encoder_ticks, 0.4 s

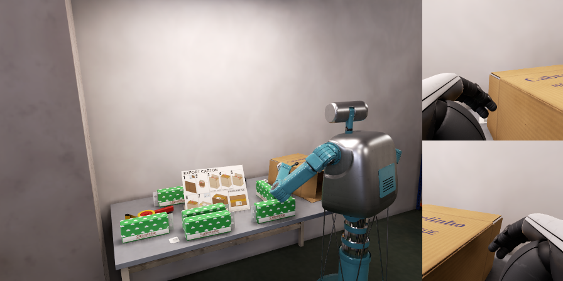R joints -15 60 23 94 117 -40 -18, 471 -453 947, 33 63 -71, 94 -15 31, 69, tips 15 5 125, 21 89 126, 4 89 125. L joints 43 30 -55 109 22 -36 70, 520 -19 939, 14 -72 -68, -94 13 -33, 70, tips 15 -5 124, 21 -89 125, 4 -90 125. Torso joints 299. Base. Camera -745 1531 1607, 80 -57 -21, -59 -81 -5
1875,2730,2315,3119,3377,1594,1843,69,15,5,125,21,89,126,4,89,125,2540,2388,1418,3285,2301,1633,2841,70,15,-5,124,21,-89,125,4,-90,125,299,0,0,2048

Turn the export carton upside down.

1860,2708,2323,3126,3381,1619,1873,70,15,5,124,21,89,126,4,89,125,2552,2360,1427,3254,2292,1622,2880,70,15,-5,124,21,-89,125,4,-89,125,298,0,0,2048
